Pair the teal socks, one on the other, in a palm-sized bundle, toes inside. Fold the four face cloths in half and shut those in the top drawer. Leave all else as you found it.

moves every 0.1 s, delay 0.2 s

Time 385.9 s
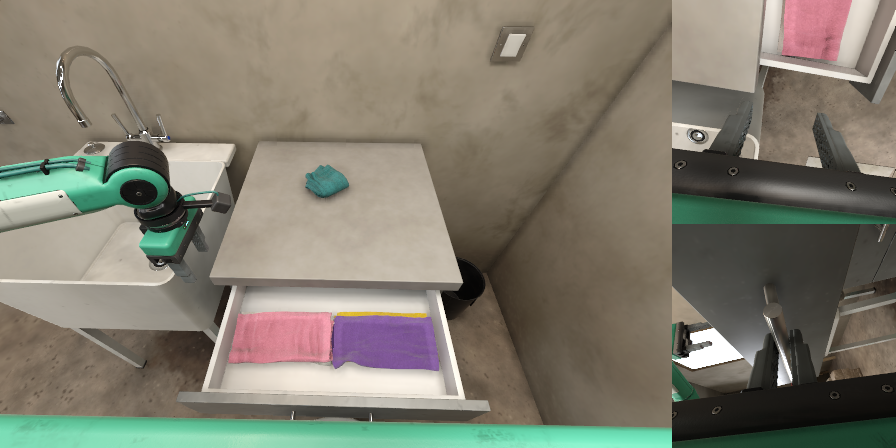C549 R507676269444510583504600491013e623637236 L432617327500600500498500400060e350556284

R501500529e502498517
R501501528
R501501528
R501501528
R501501528
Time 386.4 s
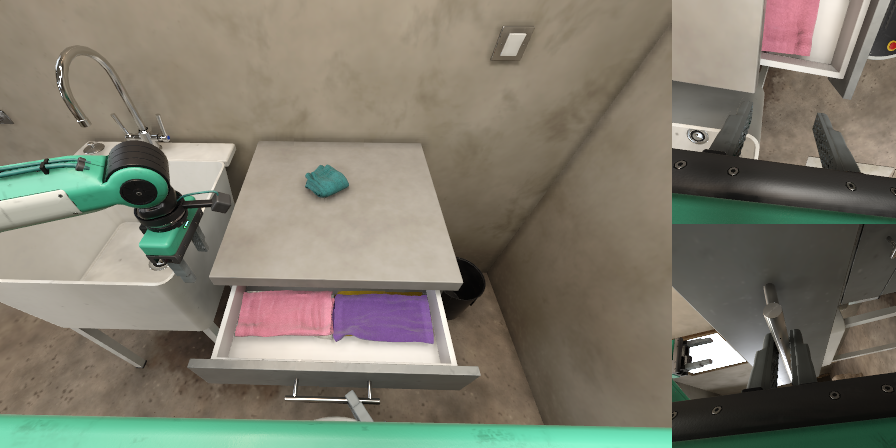C549 R507676284445509583504600491012e623636244 L432617327500600500498500400060e350556283

R501501528
R501501528
R501501529
R501501529501499497500e499496518
R500501528
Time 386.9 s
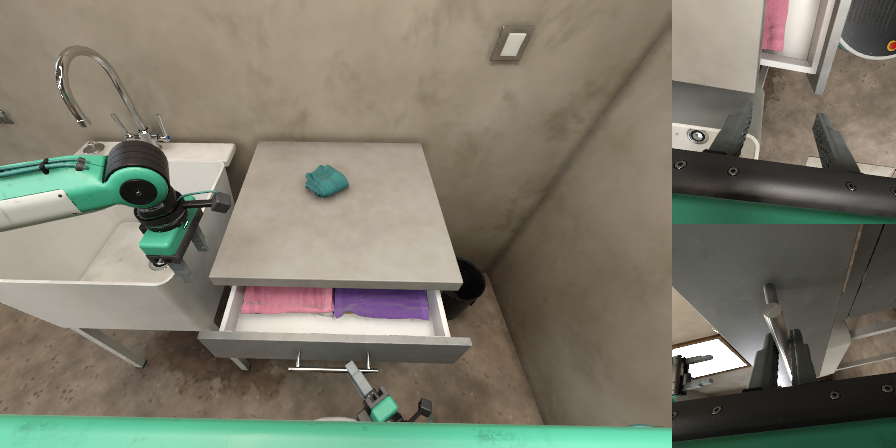C549 R508676299445509583503600491012e623635250 L432617327500600500498500400060e350556283

R500501528
R500501528
R500501528
R500501528
R500501528
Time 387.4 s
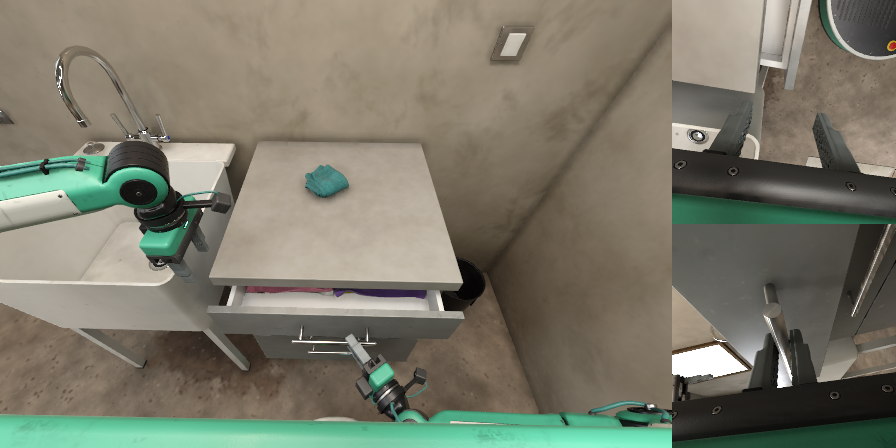C549 R508676314445509583503600491012e622634257 L432617326500600500498500400060e350556283

R500501527
R500501523
R500502519e498496514
R499502517
R499502517
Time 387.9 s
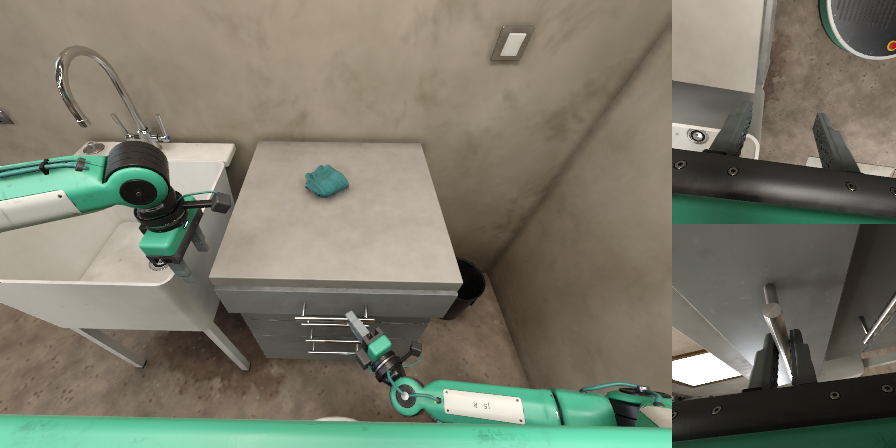C549 R509675328445509583503600492012e621633263 L432617326500600500498500400060e350556283

R499502514
R499502509
R499502502
R499502502
hold
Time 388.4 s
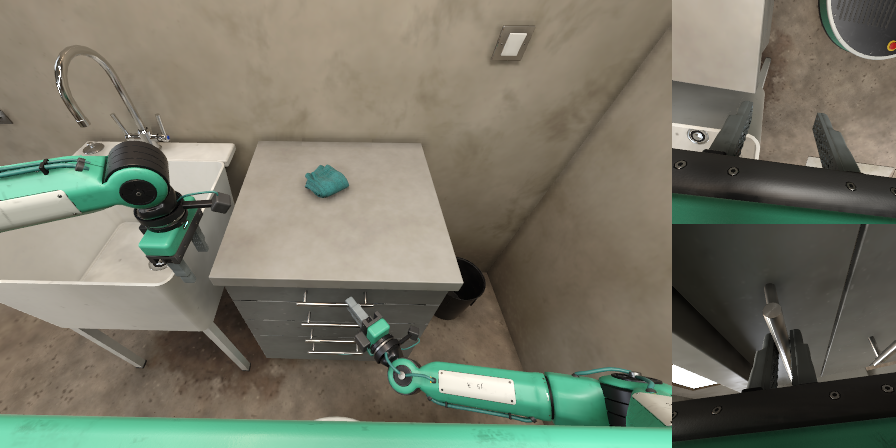C549 R509675336445508583503600492013e619632267 L432617326500600500498500400060e350556283

hold
hold
R499502502500499497510
R499502501500499497503
R499502501500499497517
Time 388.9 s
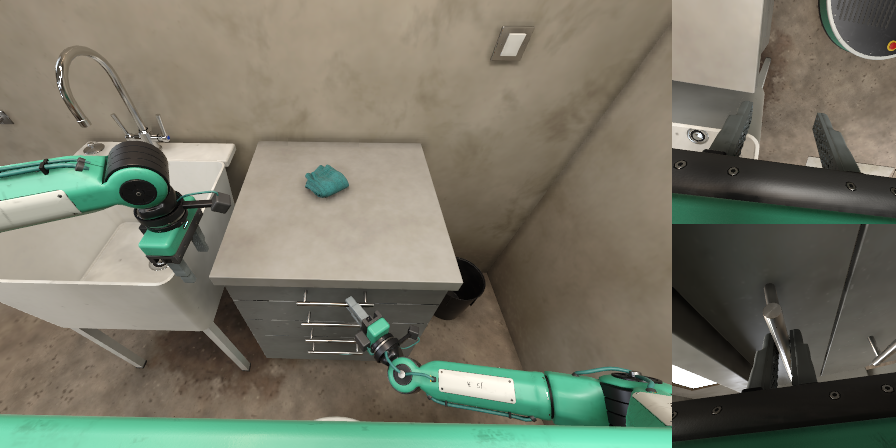C549 R509675337445509583503600492012e619632268 L432617326500600500498500400060e350556283

hold
hold
hold
R500499498500500500515
hold
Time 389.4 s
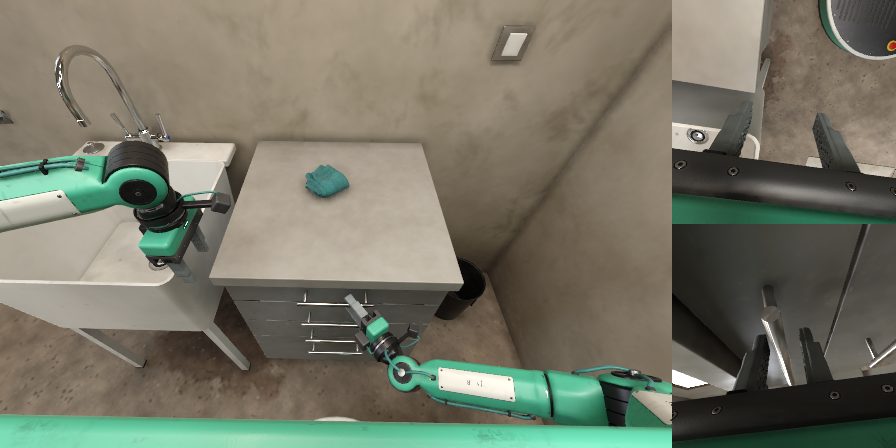C549 R509676337444510583506599492030e620632268 L432617326500600500498500400060e350556283

hold
hold
R504499493
R511497484
R516496477500500500505
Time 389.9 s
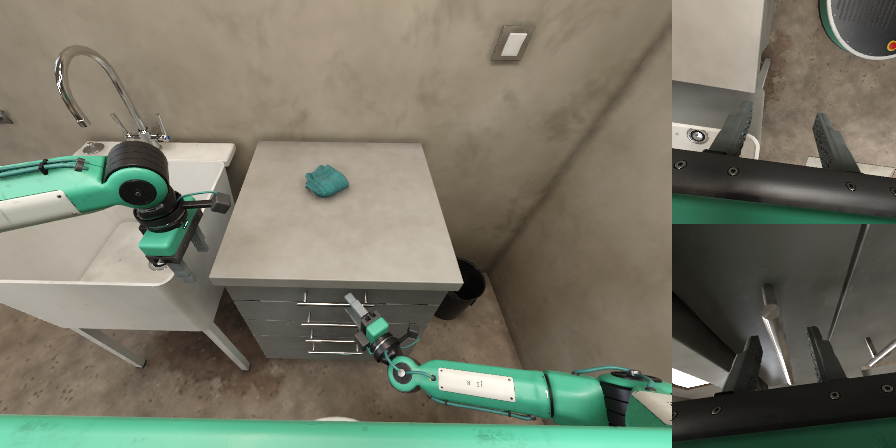C549 R509676337444510583506599492045e620632268 L432617326500600500498500400060e350556283

R517496475
R518495473500500500520 L501499499500500500516
R521491469
R523488466501500500520 L500499499500500500530
R524487465e522483484
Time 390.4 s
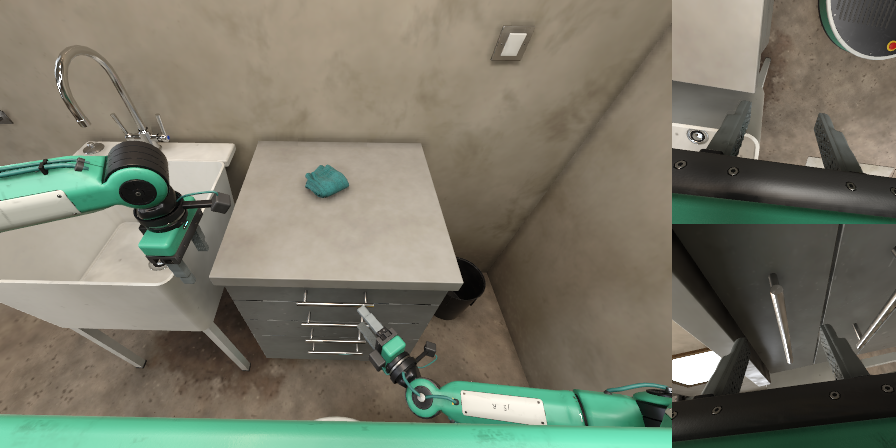C549 R516674326444511582506599491070e627628261 L432617326500600500498500400063e350556283

R523487465500500501520e522481484 L500499499500500500516
R523487465e521480483
R518491472
R509495487 L501500499
hold
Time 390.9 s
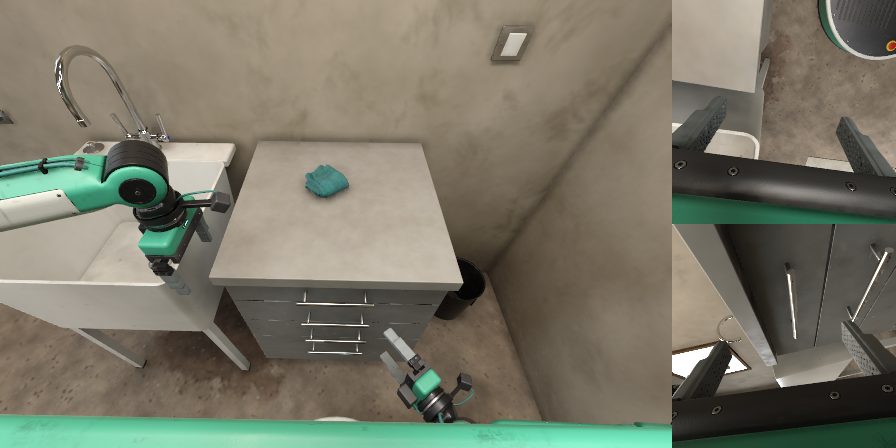C549 R530667306444511582506599491110e640618251 L432617326500600500498500400110e350556283

hold
hold
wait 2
R499500498
hold
R500500499
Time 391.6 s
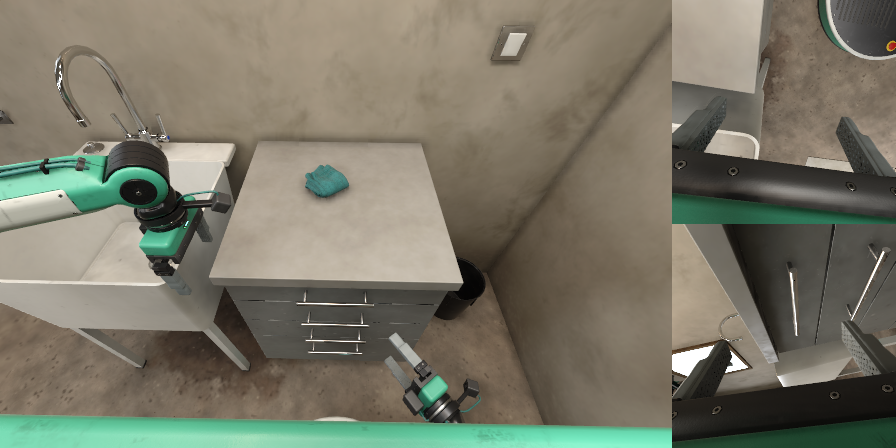C549 R531667304444510582506599491110e642616249 L432617326500600500498500400110e350556283

L500499499
hold
hold
hold
hold
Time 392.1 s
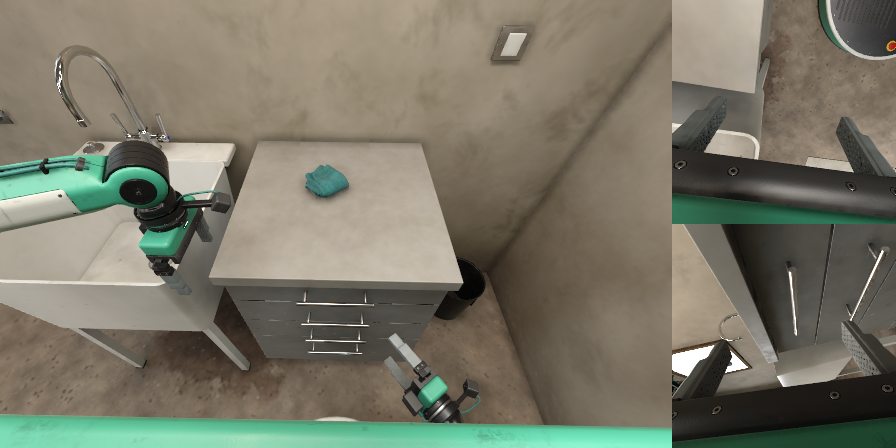C549 R531667304444510582506599491110e641617249 L432617326500600500498500400110e350556283

hold
hold
hold
hold
hold
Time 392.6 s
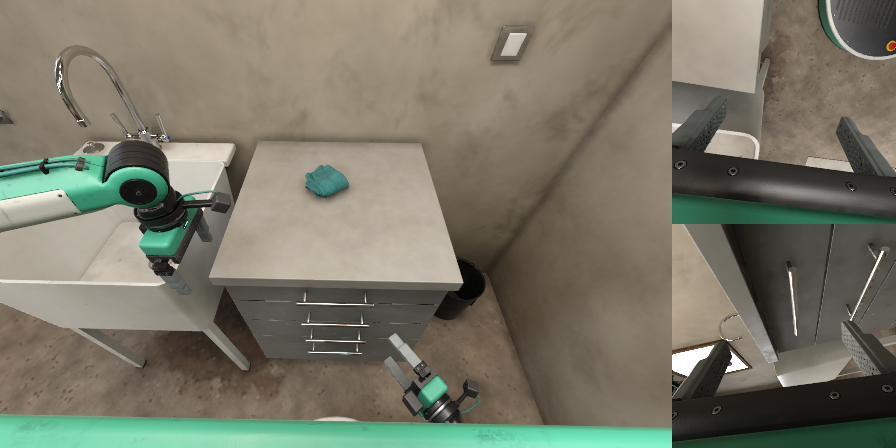C549 R531667304444510582506599491110e641617249 L432617326500600500498500400110e350556283

done
